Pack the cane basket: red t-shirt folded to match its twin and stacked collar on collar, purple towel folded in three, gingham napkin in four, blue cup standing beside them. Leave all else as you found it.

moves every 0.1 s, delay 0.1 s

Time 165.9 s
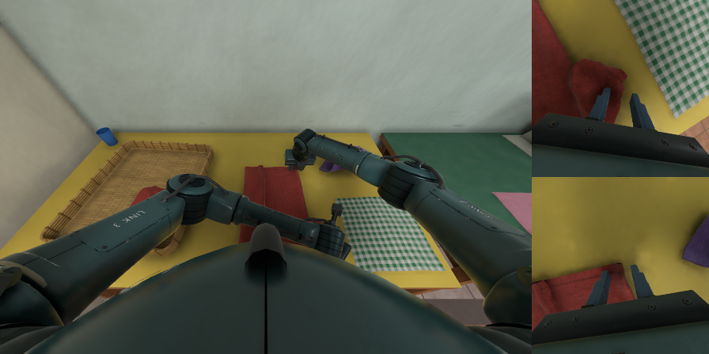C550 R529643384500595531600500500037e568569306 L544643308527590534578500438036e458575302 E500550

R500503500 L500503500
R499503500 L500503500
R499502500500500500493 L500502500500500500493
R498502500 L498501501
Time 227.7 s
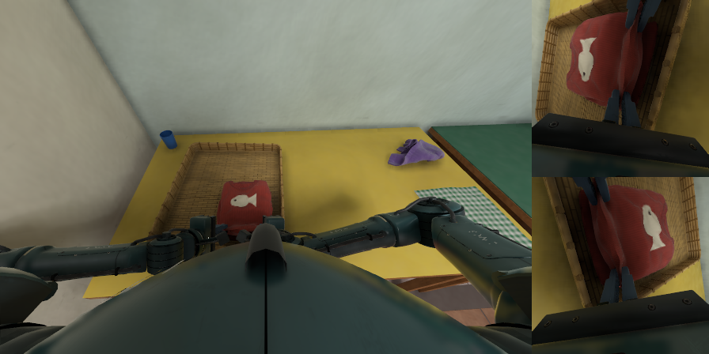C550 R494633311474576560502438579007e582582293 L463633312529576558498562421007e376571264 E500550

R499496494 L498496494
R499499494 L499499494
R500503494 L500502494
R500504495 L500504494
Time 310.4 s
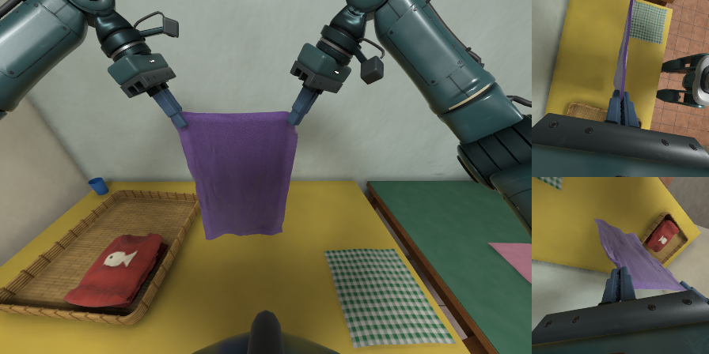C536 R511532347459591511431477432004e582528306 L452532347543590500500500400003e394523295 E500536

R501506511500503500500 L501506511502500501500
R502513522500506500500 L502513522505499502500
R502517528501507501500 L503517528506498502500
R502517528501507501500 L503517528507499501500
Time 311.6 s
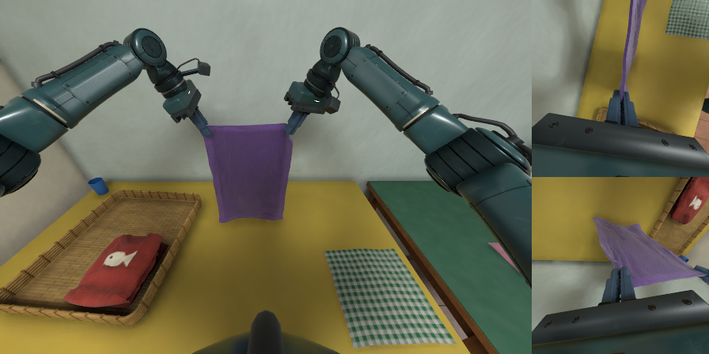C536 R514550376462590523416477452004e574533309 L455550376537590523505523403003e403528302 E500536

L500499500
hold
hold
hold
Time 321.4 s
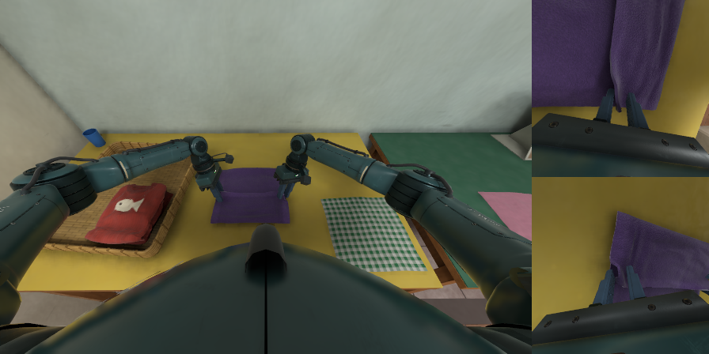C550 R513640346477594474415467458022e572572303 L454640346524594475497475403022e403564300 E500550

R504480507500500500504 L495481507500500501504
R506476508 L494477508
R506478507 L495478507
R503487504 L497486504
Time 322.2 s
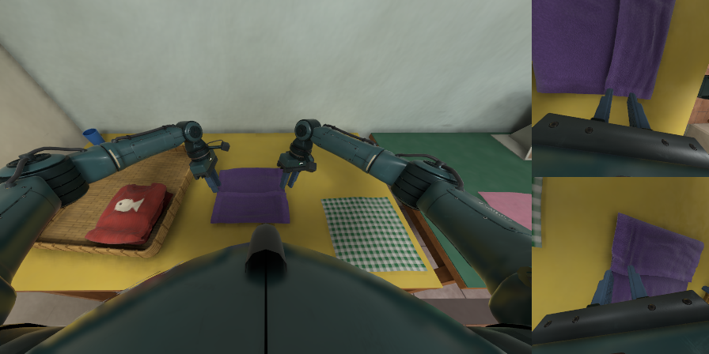C550 R515630350477594474415467458026e574568305 L451630349524594475498475403026e402559301 E500550

R500497506498516497503e501495502 L500497506503496500503e497495501
R500496508498519496500 L499495508503495500500
R500496508497519496503 L499496508503495500503
R499495507497518496500 L499496508504495500500
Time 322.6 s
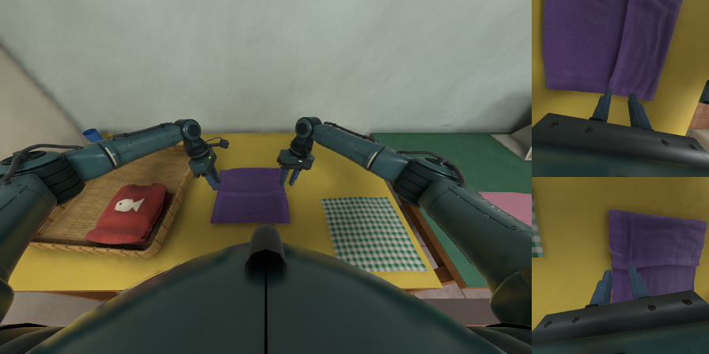C550 R515628353476594477406471482030e574566306 L451628352525595480504479402031e401558301 E500550

R500495507498518495500 L500496507504495500500
R501495507498519495500 L500495507503494500500
R500495508498519496503 L500495508503495501500
R500496508498518496500 L499495508504495501500
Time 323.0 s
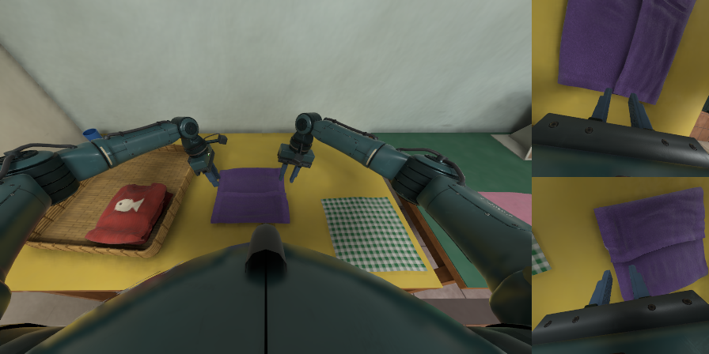C550 R515626356476595481403478510033e573565307 L451626355526596487512484402031e399557300 E500550

R500496507498518496500 L500495507504495500504
R501495507498518496500 L499496507503495500500
R501495508498519495500 L500496508503495500505
R501496508497519495500 L500496508503495500500
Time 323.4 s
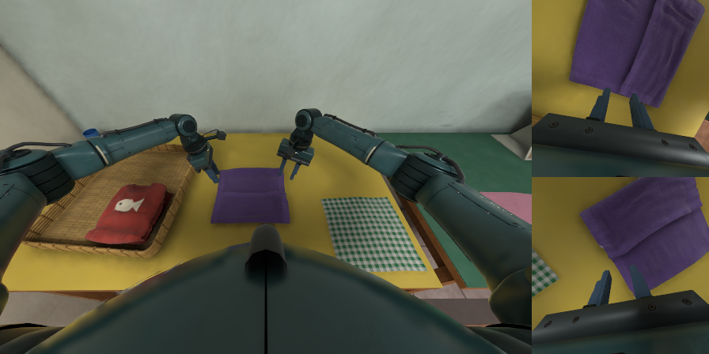C550 R515624359477596484407484533033e573565307 L451624358526596493518488402036e398556300 E500550

R500496507497518496504 L500495507503495500500
R500495507498518496500 L499495507504495500500
R500495507498518496500 L499495507504495500500
R500496507498519496500 L499496507503495501500
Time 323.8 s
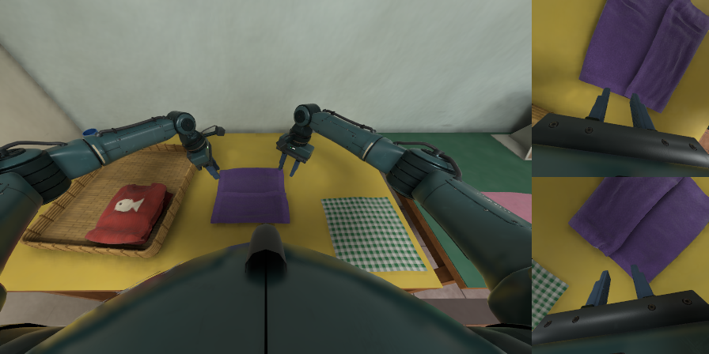C550 R515622362480597486421492561037e570563309 L450622362526597501526494404036e397555299 E500550

R500496507498519496500 L500496508503495501504
R501495507498518495500e496492504 L500495508504495500500
R501496508497518496503 L499495507504495500500
R499499508498518499500 L499499507503494499500
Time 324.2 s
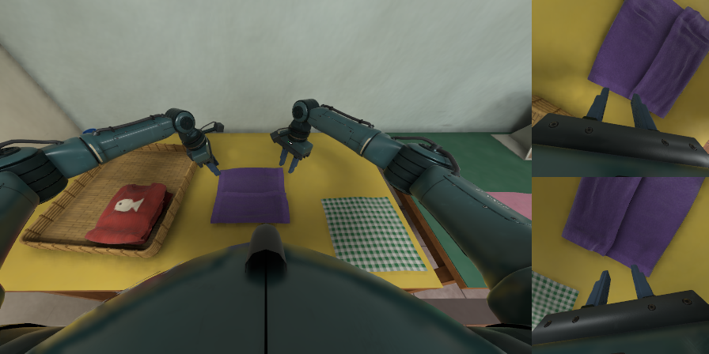C550 R516620365483598488440499580037e568560310 L450620365525597508534499406040e396554299 E500550

R498502508500519503500 L500503507502494498500
R499504508501519504500 L500505507501494497500
R499505508500518504500 L500504508501494497500e501500501
R498504508500518504500 L500504507501494497500
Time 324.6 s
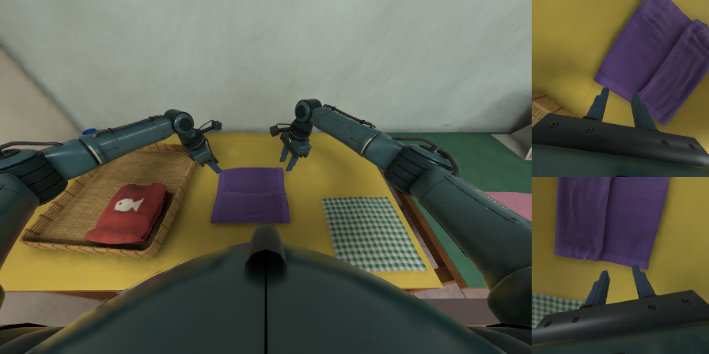C550 R515621369476597494465497593040e569562309 L450621368527595513542500409040e396555299 E500550

R499504509500519504500 L500504507502495497500
R499504509501519504500 L500504507502494498500
R499505509501518504500 L500504508502494498500
R499504508500518504500 L500504507502494497500
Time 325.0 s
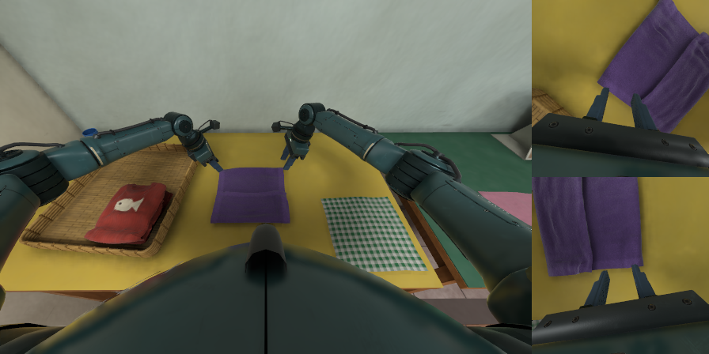C550 R514623372469595502492495600040e571565308 L450623371529594518550501413040e397556299 E500550

R499504509500518504500 L499504507501494497500
R499504509501518505500 L499504507501494497500
R499504509501519505500 L501504507502495497500
R500504509500519504500 L500504507502495498500
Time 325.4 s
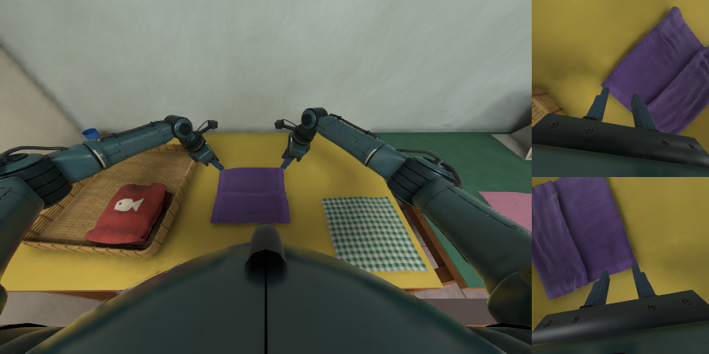C550 R514625376465593512520495598040e572567306 L450625374532592522557501418040e397558298 E500550

R500504509500518504500e503502498 L500504507502494498500
R500504509501518504500 L499504507502494497500
R500504509501519504500 L499504507502494497500
R500504508500519504500 L499504508501494497500
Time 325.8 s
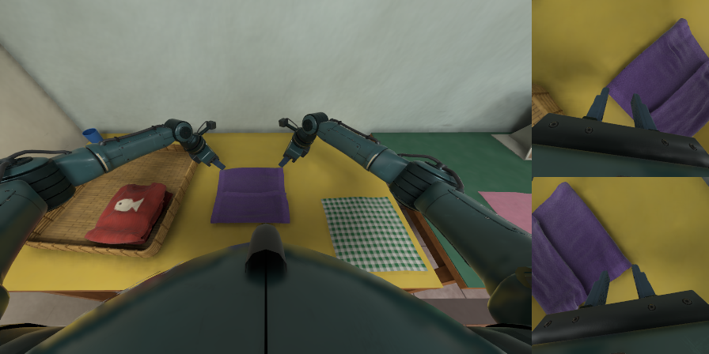C550 R514627380465591522546496589040e574569305 L449626377533590528564501423040e397559298 E500550

R500504509500518504500 L500504508501494498500
R500504509500518504500 L500504507502494498500
R500503508501517504500 L500504506502495497500
R500502505501511502500 L499502504501497498500
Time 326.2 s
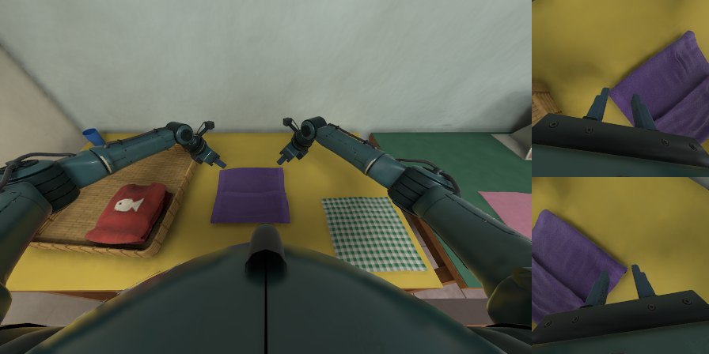C550 R514628384466589532568499573040e573571304 L449628380533588533570500429040e398561298 E500550

R500501502500504501500 L500500502
hold
hold
R498508500 L500508501
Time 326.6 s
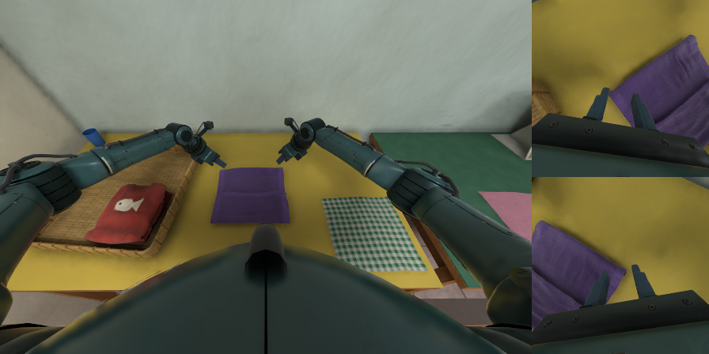C550 R514628384467588533571500571040e573572304 L449628381534588533571500429040e399561298 E500550

R496517501 L501516502
R495521501 L500520502
R495519501 L500519502
R495519501 L500519502
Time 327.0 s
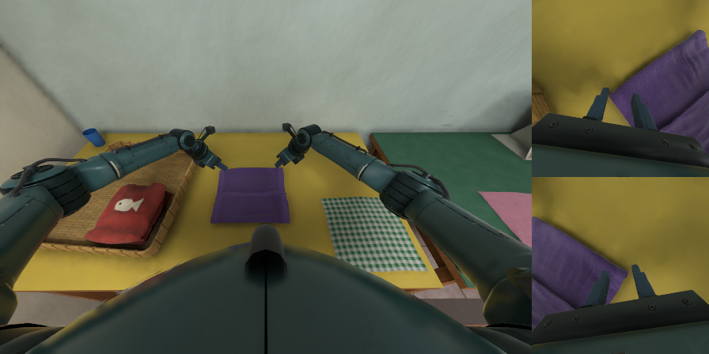C550 R512636385467588533571500571040e569574303 L449636382534588533571500429040e402565298 E500550

R495518500 L500518502500499501500
R497511500 L500511502
R499504500
L500501500
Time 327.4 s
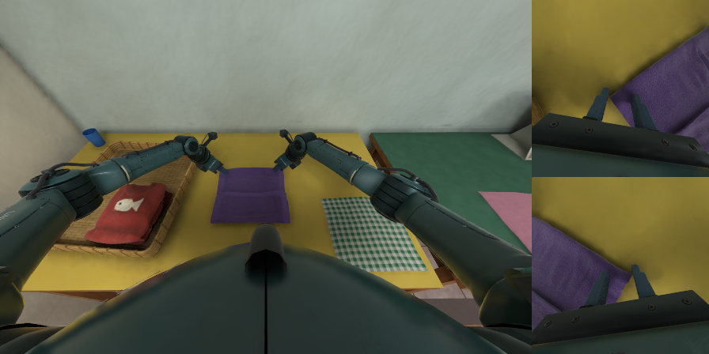C550 R511641385467588533570500571040e565576303 L449641382533589533571500430040e405567299 E500550

hold
hold
R501501500 L500501500
R501502500 L500502500
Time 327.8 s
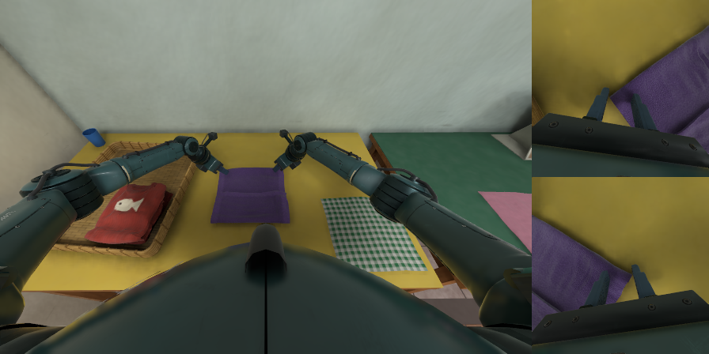C550 R511641385467588533570500571040e565576303 L449641382533589533571500430040e405567299 E500550

R500503500 L500503500
R499503500 L500503500
R500504500 L500503500
R500503500500500500492 L501502500500500500492
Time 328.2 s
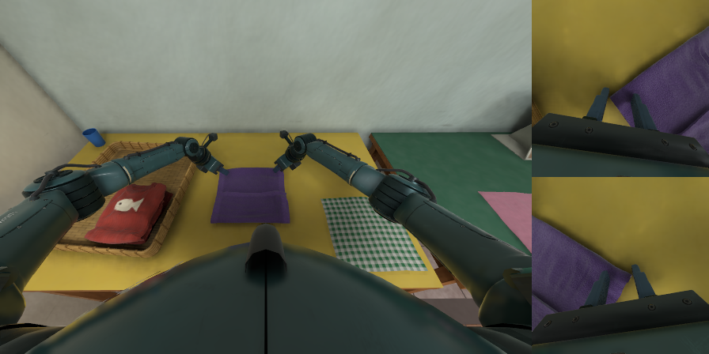C550 R511642385467588533571500571040e565576303 L449642382533588533571500430040e405568299 E500550

R498502499 L502502498
R497501498500500500485 L502502497500500500485
R497501497 L502501497
R497502497500500500492 L502502497500500500492
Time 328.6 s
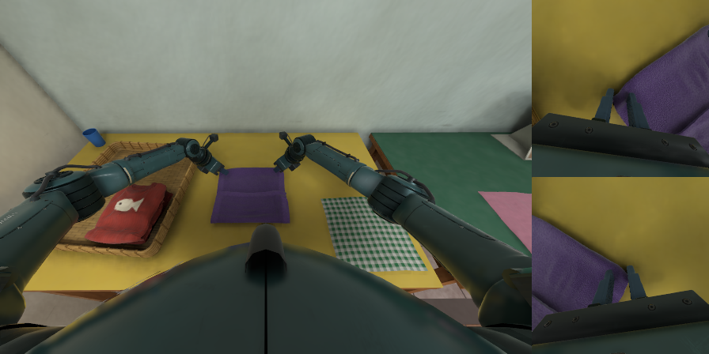C550 R510643384467588533571500571024e565576303 L450642382533588533571500430024e405568299 E500550

R497503496 L503503497
R497504496500500500493 L502503497500500500493
R497504497 L503503496
R497504497500500500495 L502503496500500500495
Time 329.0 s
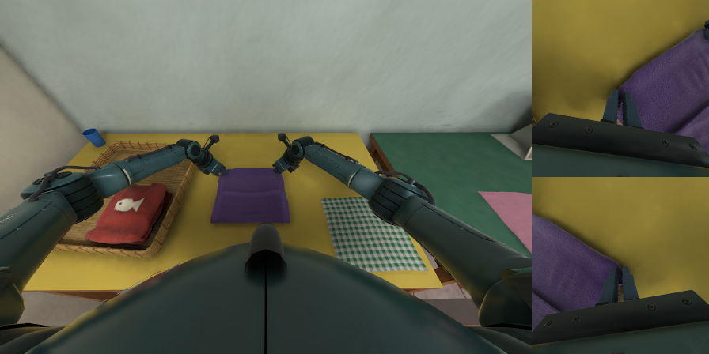C550 R509644383467588534571500571009e565577302 L451643381533588534571500430010e404568298 E500550

R496504496499500500495 L503503496500500500495
R497504497 L503503497
R498504497 L502504498
R499504498
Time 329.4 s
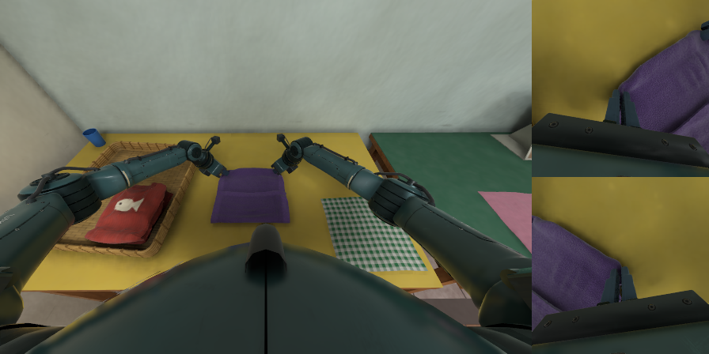C550 R508644382467588534571500571006e565578302 L452643380533588534571500430005e404569298 E500550

hold
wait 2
R500494497501493499500 L500494498501507501500
R500484495503486498500 L500485496503513502500
R500476494504484497500 L500478494504516503500
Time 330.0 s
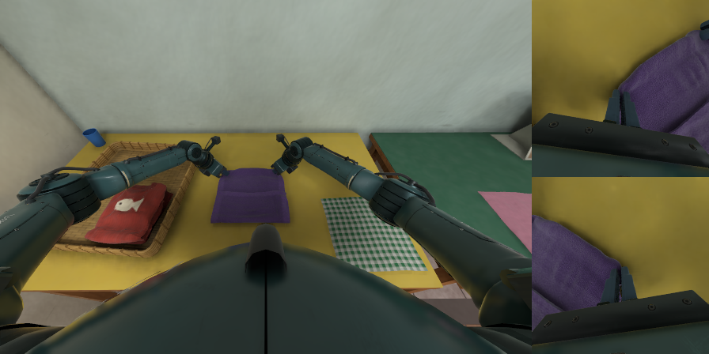C550 R508642381465588532566498575006e568577302 L452641378534588533567502425005e402567297 E500550

R500475491504484498500 L500477491504516502490
R500477487504484498500 L499479488504516502500
R501479484504484498500 L499481486504516502500
R500481481504484498500 L500482483504516502500
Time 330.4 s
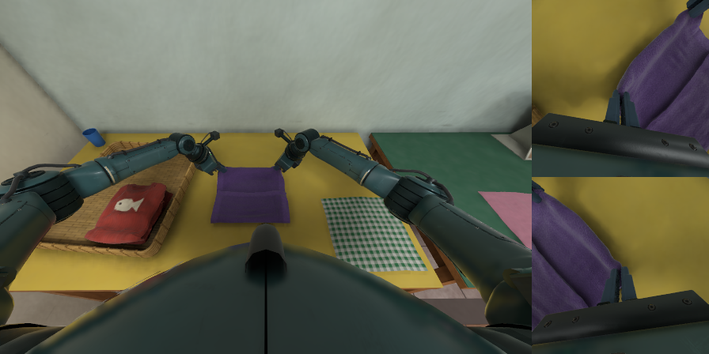C550 R508632376461587529546491588006e576575301 L452632374539587530547509412005e396564294 E500550

R501483479504484498500 L500484481504516502500
R500486477504484498500 L500487479504516502500
R500488476504484498500 L500489478504516502500
R500492474504483498500 L500492476504516502500
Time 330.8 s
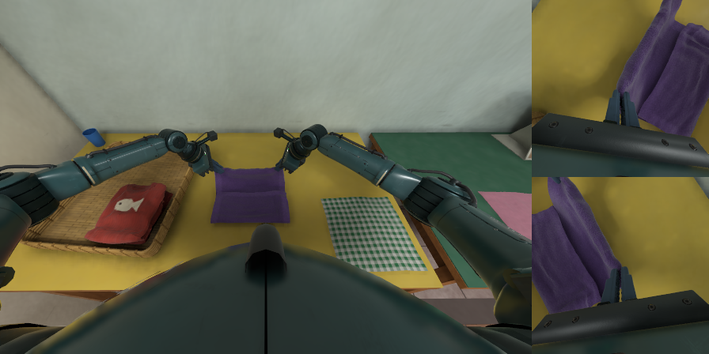C550 R508625367457587525524484596006e584573298 L452625366543587525525516405005e389561290 E500550

R501494473504483498500 L500495475504516502500e487493490
R501498473503484498500 L500498475504517502500
R501500473503485498500 L500500476504516502500
R500504474504484498500e513498493 L500504476504516502500
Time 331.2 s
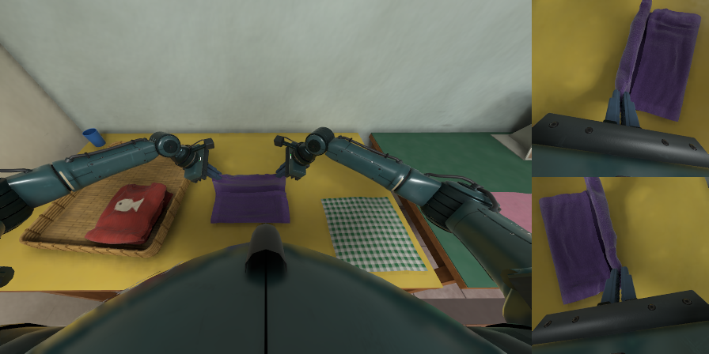C550 R508622357455587520503479598005e589573296 L453623357545587521505521402005e385559287 E500550

R500507475504484498500 L500506477504516502500
R501510477504484498500 L500509478504516502500
R501512478504484498490 L500511480504516502500
R500515480504484498500 L500513483504516502500
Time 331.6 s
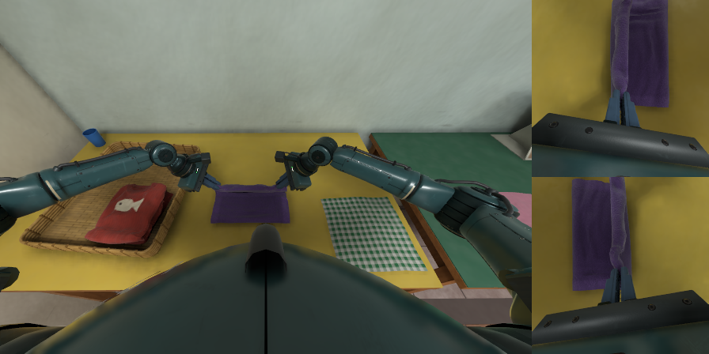C550 R508626345453587514477473593005e594574292 L453627346547587515478527406005e381560282 E500550

R500518483504484498500 L500516484504516502500
R500520486504484498500 L499518487504516502500
R501521489504484498500 L499519490505516503500
R501522493504484497500 L500521493505516503500
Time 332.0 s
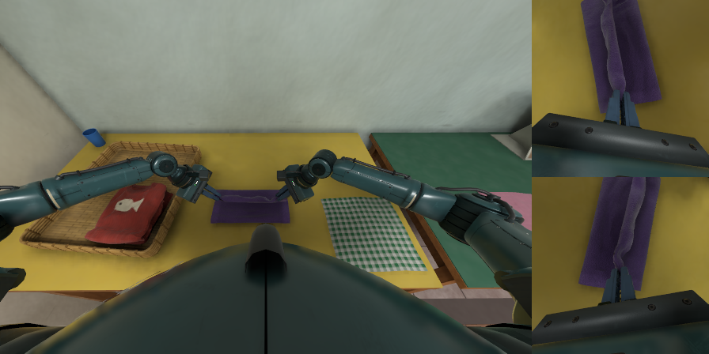C550 R508633338452588508455468584004e595576290 L453634340547588508456531416005e382563281 E500550

R501522496504485497500 L500520496504515502500
R500514498503491499500 L500513498502509501500
hold
R501502499500499499500 L500500500501501501500
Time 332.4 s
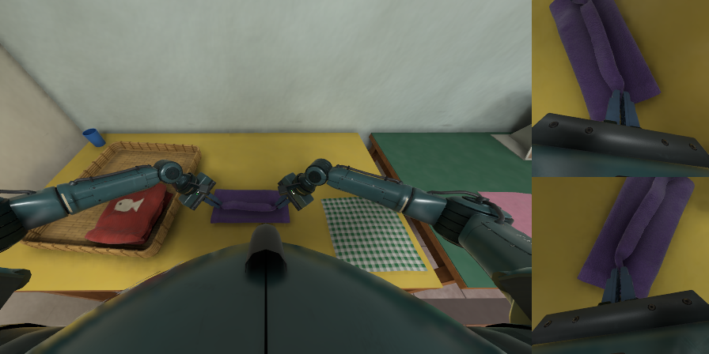C550 R508640337453588505441465573004e593577290 L453640338546589504442534426005e383565282 E500550

hold
hold
R501500498499500500510 L499498500500500500510
R502497497499500500522 L498496499500500500522
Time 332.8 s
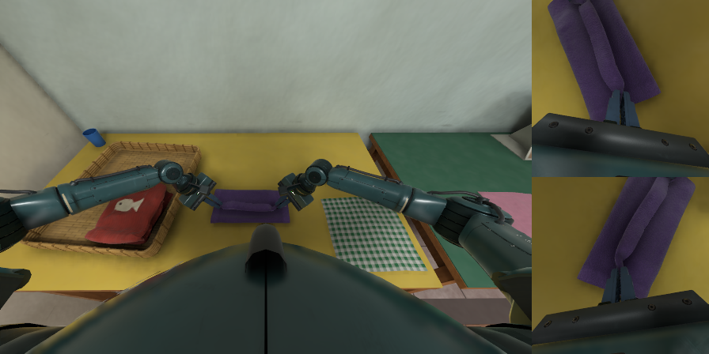C550 R508640337454588505441465573004e593577290 L453640338546589505441534426005e383565282 E500550

R503496497 L497496498
R502494498500500500513 L497495498500500500513
R503494498 L496494498
R504493498 L496493498
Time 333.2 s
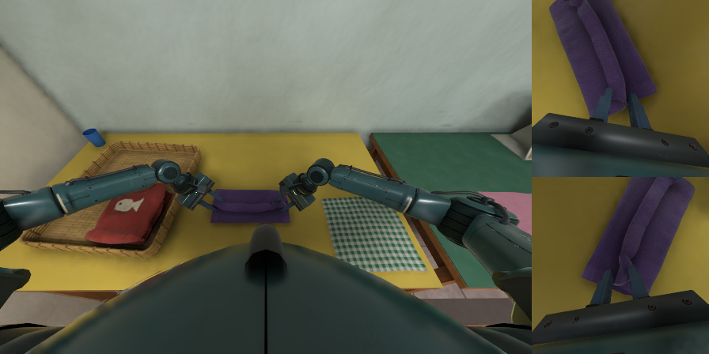C550 R509638335453588504441466573028e595576290 L451638337546589505442534426029e382563280 E500550

R506490499 L494490498
R508488499 L492488499
R509486499 L491486499
R509486499 L492486499e494490497
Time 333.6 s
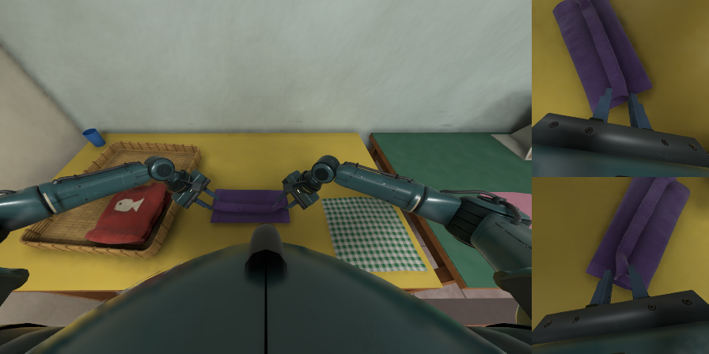C550 R512634335454588504441466573028e598574289 L449633337546589505442534426029e379561278 E500550

R508486500 L491486500
R508488500 L493487499
R505492499 L495492499
hold
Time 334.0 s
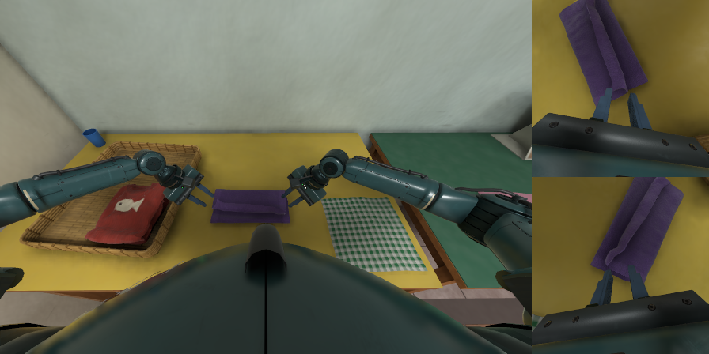C550 R515629335453588504441465573028e601572288 L446628336546589505442534426029e377558277 E500550

hold
hold
hold
hold
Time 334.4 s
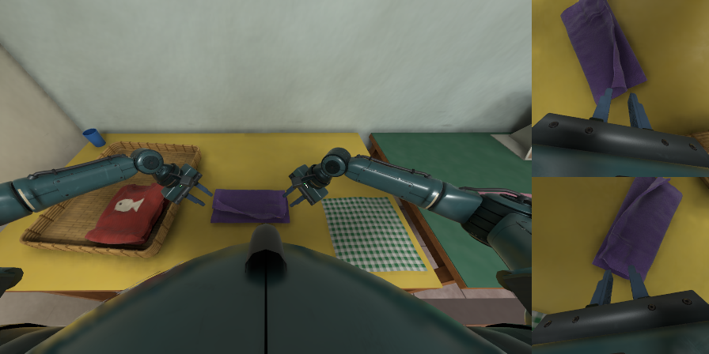C550 R516628334453588504441466573028e602571288 L445628336546589505442534426029e377557277 E500550

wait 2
R499501501498508501500 L501501501497493499500
R498501501496515502503 L502501502495486498503
R498501501495518502500 L503501502495482497500
R498500502495518502500 L502501501495482497500
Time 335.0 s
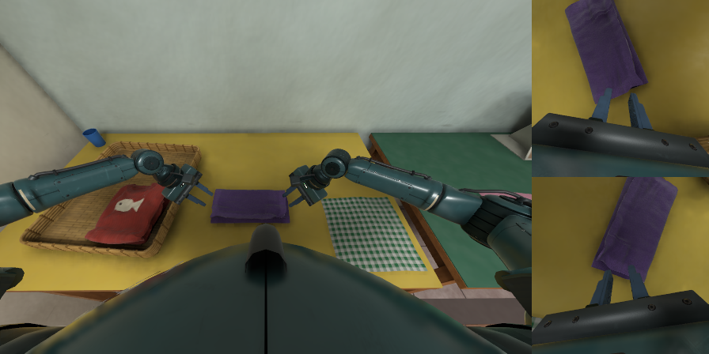C550 R515629335453588507452468582031e602572287 L446628337547588507453532418032e376558276 E500550

R498500502495518502500 L502501501495482498500
R499501502495517503500 L502501502495482498500
R499501501495517503500e501501498 L502501502495483498500
R499501501495518502503 L502501502495483497503
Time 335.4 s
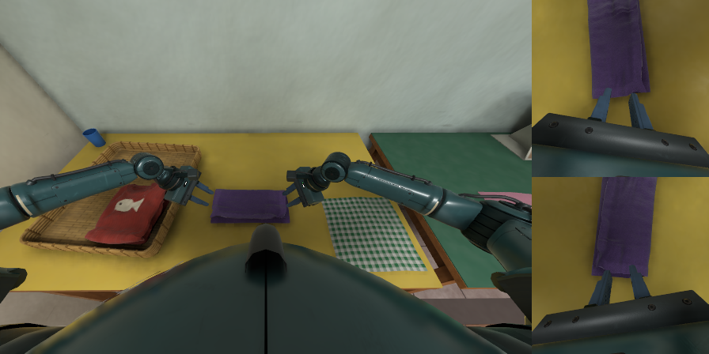C550 R515629336452587513476473593031e602574285 L447628337547587514478527406032e376558275 E500550

R498501502495518502500 L502501501494482497500
R498501502494517503504 L502501501494482497503
R498500501495517503500 L503501502495483498500e499497501
R499501501495518502500 L502501502495483498500
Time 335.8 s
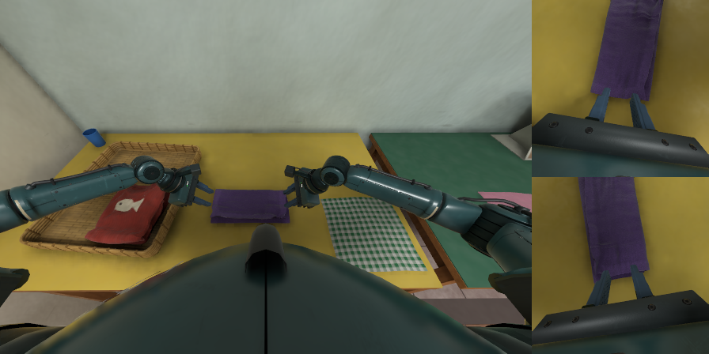C550 R514629336453587518503480598036e602576284 L447629338546587519504519402036e375558274 E500550

R499501501495518502500 L502500502495483497500
R499501502495518502503 L502501502495482497500
R499501502495518502500 L502501502495482498500
R499501501495517503500 L502501501494483498503
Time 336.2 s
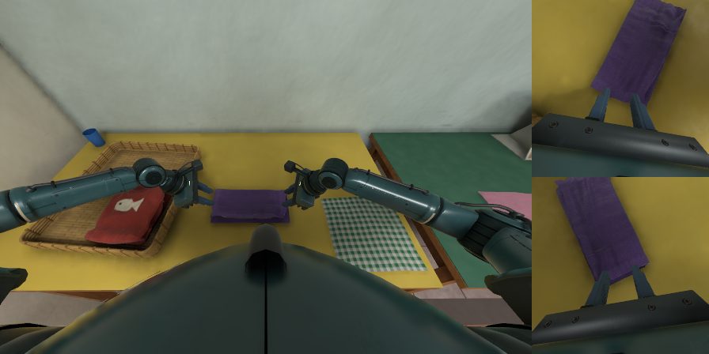C550 R514629337456587524526487596039e601578283 L448629339544586524527513405036e375558274 E500550

R499501501495517503500 L502501501494483497500
R499501501495518502500 L502501501495482497503
R499501501495518502500 L501501502495482498500
R500501502495517503503 L501501502495483498500
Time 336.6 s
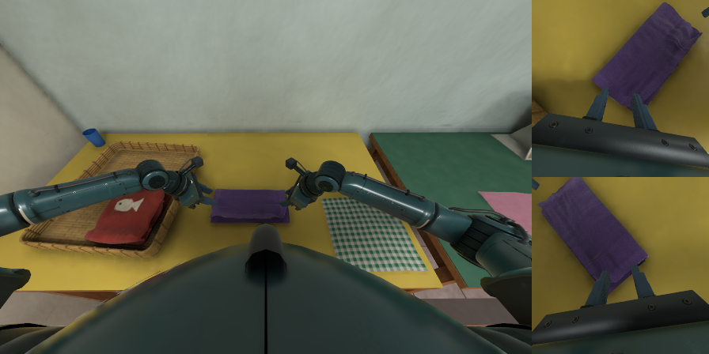C550 R513630337460587529553496584039e598582282 L449629340540587529554504416040e376560274 E500550

R500502501495517503500 L501501501495483497500
R499501501495518502500 L501502501494482497503
R499501501495518502500 L501502501494482498500
R499501501494517502503 L502501501495482498500
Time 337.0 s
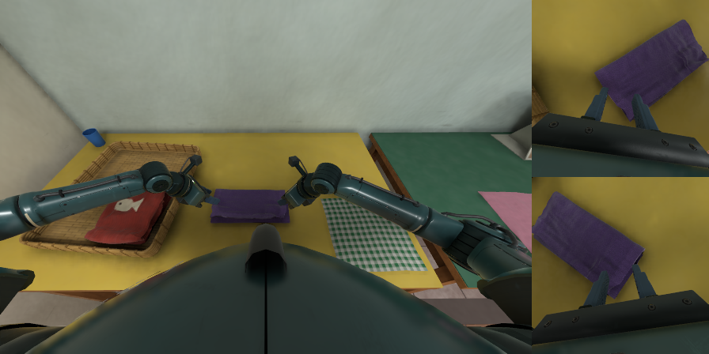C550 R513630338465588532573504568042e596585281 L449630340535588532574495433043e377562275 E500550

R500501501495517502500 L502501501495482497500
R500501501495518503500 L501501501495483497500
R499502500495518503500 L501502501494483498500e504502505
R499501501495517502500 L501502501494483498503
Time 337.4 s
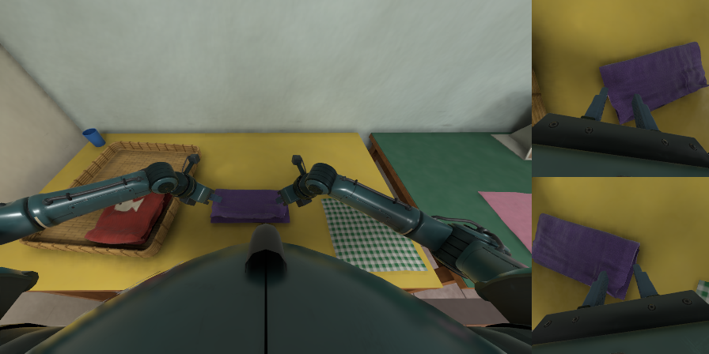C550 R513631338470589533587511549045e593587280 L450630341530589534587489452043e378564275 E500550

R499501501495517502500 L501501502495482497500
R500502500495518502503 L501501501495482497505
R500501500495518502500e491505501 L502502500495482498500
R500501501495516502500 L501501501495484498500
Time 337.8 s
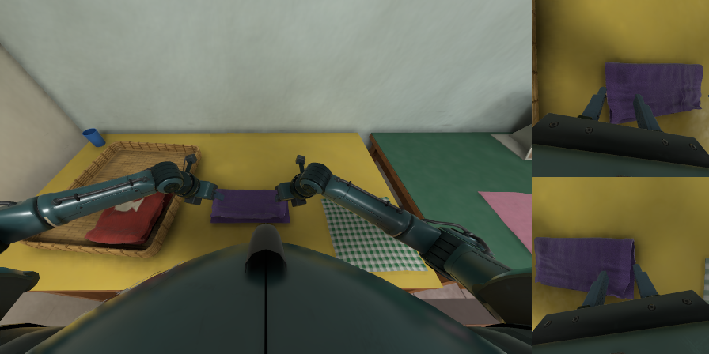C550 R513631338476591534596517523047e589591280 L450631341524591534596483477048e380566276 E500550

R499501501497510502500 L500501501497490499500
hold
hold
hold
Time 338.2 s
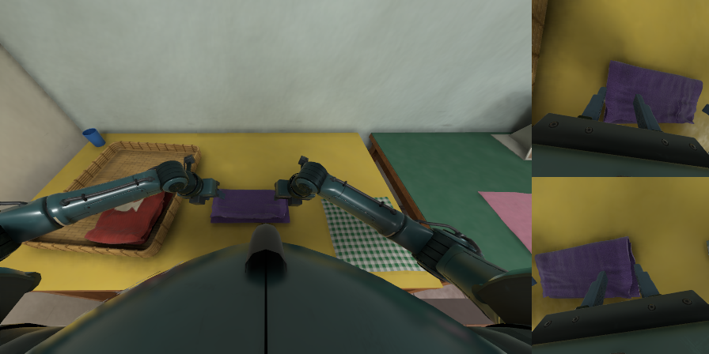C550 R512632339479592533598520507048e586592280 L451632341520592534598481493048e382567277 E500550

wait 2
R501509501 L500509499
R501519502 L500518499
R500524502500500499500 L500523498499500499500
R500521503 L499521499
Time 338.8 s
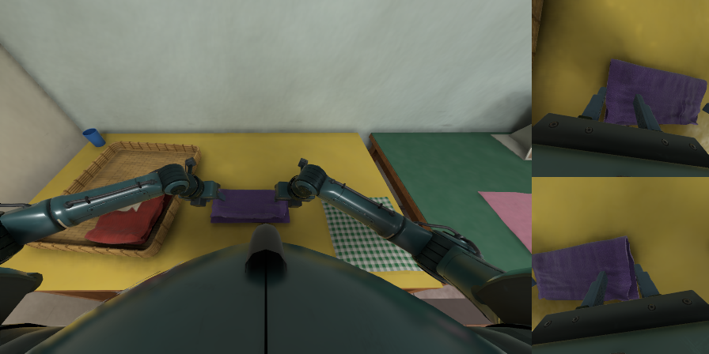C550 R513637339479592533598520507048e586593279 L451636341521592534598481493048e383570277 E500550

R500513501 L499514499
hold
hold
hold
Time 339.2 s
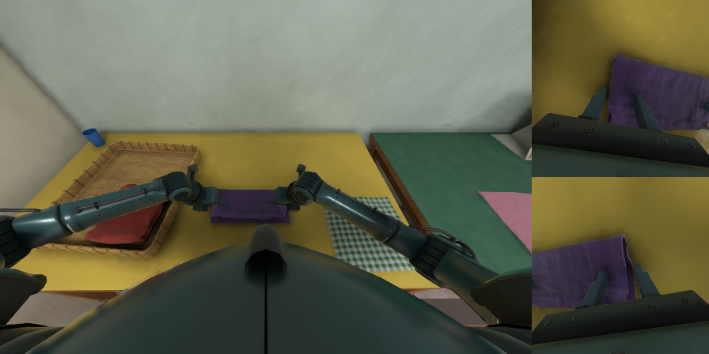C550 R513641340479592533598519508048e585594278 L450641341521592533598480493048e383571277 E500550

R500501500 L500501500
R500503500 L500502500
R500504500 L500503500
R500503501 L500503500
R500503500 L500504500
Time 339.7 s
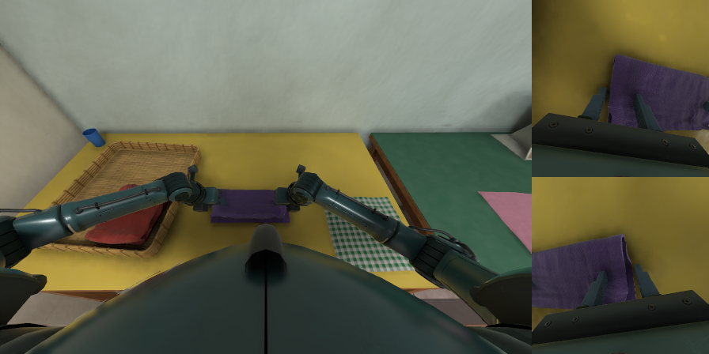C550 R513642340479592533598519508048e585594278 L450642341521592533598480493048e383571276 E500550

R500504500 L500504500
R500504500500500500493 L501503500500500500492
R498505501 L502503500
R495504500500500500490 L505503500500500500488
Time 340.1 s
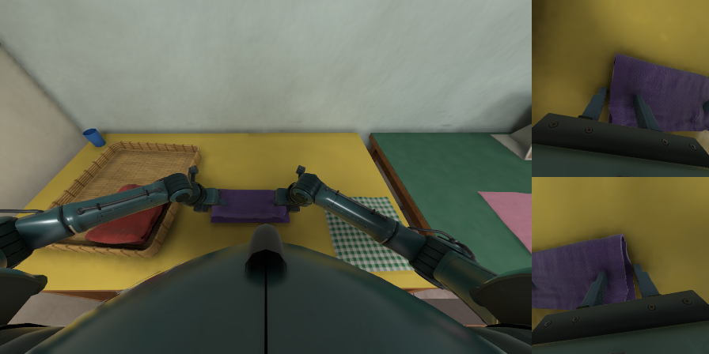C550 R513643340480592533598519508041e585594278 L450643341521592534598480493040e384572277 E500550

R494504500 L505503500
R495503501500500501490 L504502500500500500491
R495503500 L504502500
R497503500500500500490 L503503500499500500492
